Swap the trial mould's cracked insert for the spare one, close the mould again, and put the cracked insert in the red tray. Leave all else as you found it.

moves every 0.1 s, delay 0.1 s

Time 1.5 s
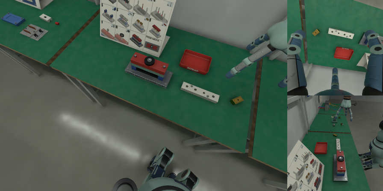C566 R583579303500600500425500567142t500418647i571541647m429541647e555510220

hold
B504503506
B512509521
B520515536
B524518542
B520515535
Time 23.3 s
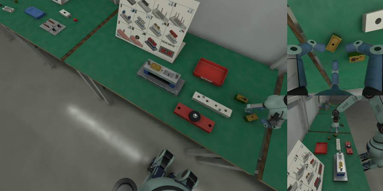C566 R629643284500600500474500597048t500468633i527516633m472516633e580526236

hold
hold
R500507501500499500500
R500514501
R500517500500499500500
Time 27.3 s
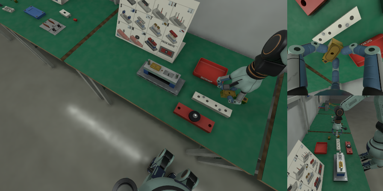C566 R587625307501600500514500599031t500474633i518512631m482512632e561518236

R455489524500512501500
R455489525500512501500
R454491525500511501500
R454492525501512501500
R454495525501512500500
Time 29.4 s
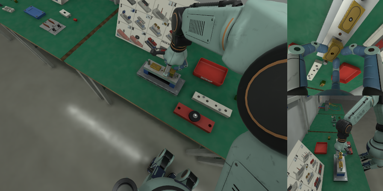C566 R533630336500600502553499585029t500474633i517513631m483513631e543529256

R500504500
hold
Ri498494497m501494498
hold
Ri497495497m503495497
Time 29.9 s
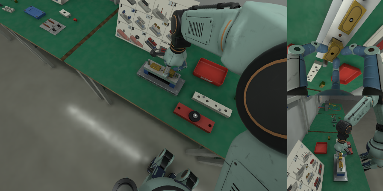C566 R533631336500600502553498585029t500474633i517513631m483513631e543530257

R500500500
R500501500
R500502500
R500504499
R500505500
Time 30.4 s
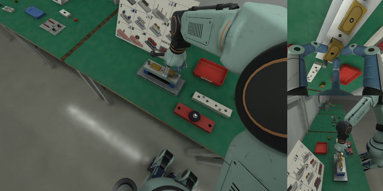C566 R533633336500600502553499585029t500474633i516513631m483513631e543530257

R500505500
R500505500
R500504500
R500504500
R500505500
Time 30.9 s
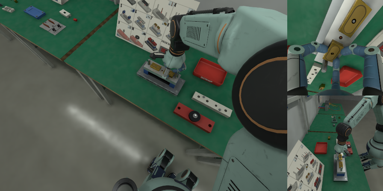C566 R533635336500600502553499585029t500474632i516513631m484513630e543531258

hold
R500499500
hold
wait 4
Rt500505498i498496498m501496498
R500498500t500501500i499499500m500499500
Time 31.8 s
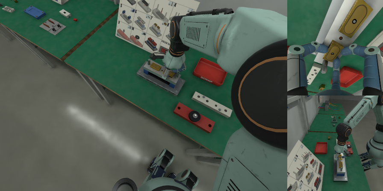C566 R533636336500600502553499585029t500474632i516513631m484513630e543531258

R500497500t500498500i501501500m499501500
R500494500t500497499i503502500m497502500
R500484500t500494499i508504500m493503500
R501474498t500491506i518508514m482508514
R505466491t500479514i526512516m474512516
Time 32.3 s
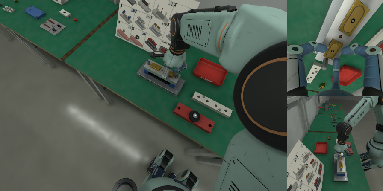C566 R533630336500600502553498585040t500469632i521516632m479516631e543529256

R510465482t500471512i529514511m471514511
R517478469t500466507i534518504m466518504
R523492459499500500500t500469502i525514501
R526499455t500479499i517509499m483510499
R525501455
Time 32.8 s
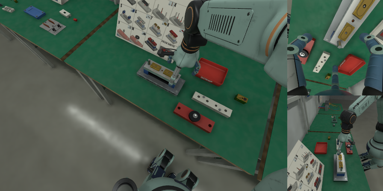C566 R542619321500600502553498585138t500423648i567539647m434538647e548517239

R525501454
R526500454m499500500
R526503454
R524508456498500500500
R520520465t500501500
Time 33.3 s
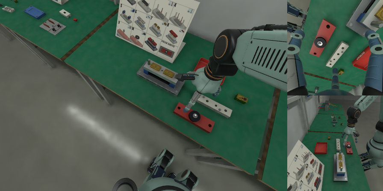C566 R556620295500600502553499585142t500417646i571541647m429541646e551509220

R515530474
R509534485
R504532494
R501526499
R500519500
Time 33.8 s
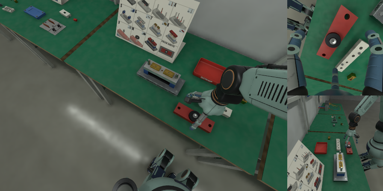C566 R562636285500600500553500585142t500418646i571541647m429541646e554511225

R500510500
hold
hold
hold
R500511500
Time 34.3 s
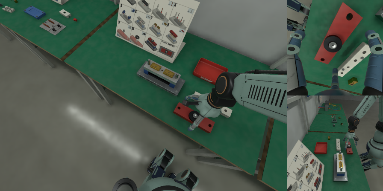C566 R562640285500600500553500585142t500418646i571541647m429541646e554512227

R500522501
R500522501
R500517500
R500510500
R500503500
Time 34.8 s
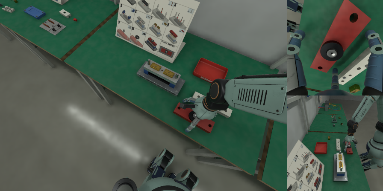C566 R562649286500600500553500585142t500418646i571541647m429541646e556516234

hold
hold
Rt500504501i497498500m504498500
Rt500513503i488493503m513493503
Rt500533508i478487506m522487506
Rt500533505i478487504m522487504
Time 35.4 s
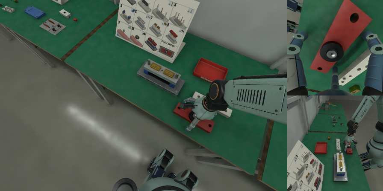C566 R562649286500600500553500585119t500434651i560534650m441534649e556516234

Rt500533502i478487502m522487502
Rt500527498i478487500m521488500
Rt500523496i479488498m520488498
Rt500532493i480485497m520485497
Rt500535490i482481496m518481496
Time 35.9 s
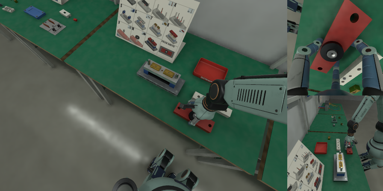C566 R562649285500600500553500585069t500460653i535526652m465526652e556516234

Rt500536489i485476495m515476495
Ri486474495m513475495
Ri487475495
R501498501
R500487501
R500473501
R500458500
R499447500
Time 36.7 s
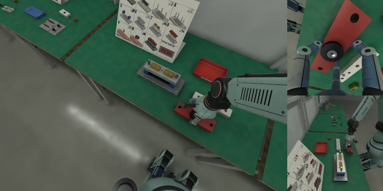C566 R562642285500600500553500585068t500460653i534526652m466526652e554512226

R497444503
R494448509
R486460522
R478475535
R473488543
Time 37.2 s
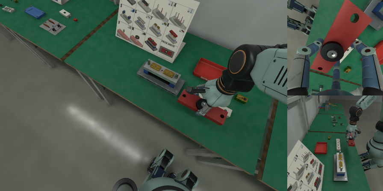C566 R557617293500600501553499585068t500460653i534526652m466526652e551509219

R471495544
R471498544
R471499544
R471499545
R471498545
